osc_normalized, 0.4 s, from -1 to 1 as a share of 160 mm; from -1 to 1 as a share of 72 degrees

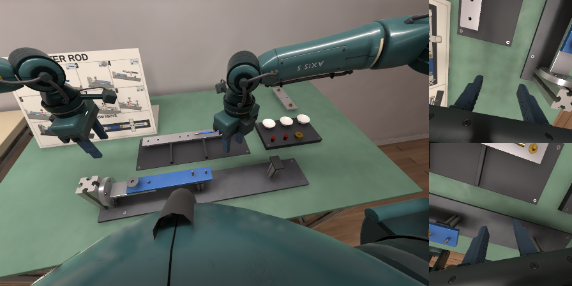R 395 -117 121, -1 1 -100, 51 -86 -2, 40. L 445 248 134, 0 1 -100, -100 0 0, 57. Base. Head -10 50. Camera 105 -14 485, 63 -11 -77, -17 -98 0

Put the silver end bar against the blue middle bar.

[0.133, -0.576, -0.119, 0.002, -0.006, 0.370, 0.27, 0.187, -0.517, -0.176, 0.000, 0.000, 0.000, -0.04, 0.000, 0.000, 0.000, 0.000, 0.000]
